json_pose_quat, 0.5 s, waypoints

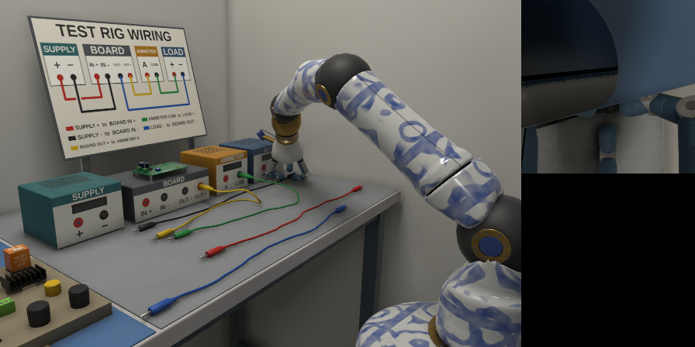R 702 -239 9, 35 -43 -83, -41 -87 27, 26, tips 0 -21 133, 18 10 133, -18 10 132. Base. Camera -138 631 323, 72 -65 -25, -67 -74 0
{"arm": {"position": [0.702, -0.239, 0.009], "rotation": [0.187, 0.941, -0.176, 0.222], "gripper": 0.026, "thumb": [0.000, -0.021, 0.133], "index": [0.018, 0.010, 0.133], "middle": [-0.018, 0.010, 0.132]}, "base": [0.000, 0.000, 0.000]}

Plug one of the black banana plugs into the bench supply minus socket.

{"arm": {"position": [0.697, -0.232, 0.027], "rotation": [0.187, 0.940, -0.176, 0.222], "index": [0.017, 0.010, 0.133]}}
